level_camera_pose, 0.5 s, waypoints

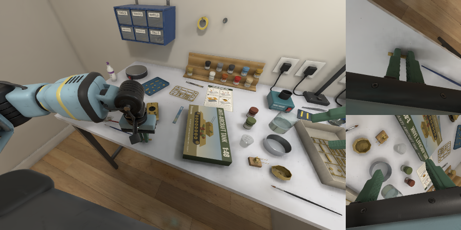R 362 231 167, -49 79 37, -67 -61 43, 78. L -115 411 263, 0 100 1, -100 0 7, 12. Base. Head 16 46. Camera 429, 0 72 69, 100 0 0
R591558292451579537433439543078 L471603316500600501400500507012 B500500500 E500500

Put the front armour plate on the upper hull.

L471604316500600501400500507012
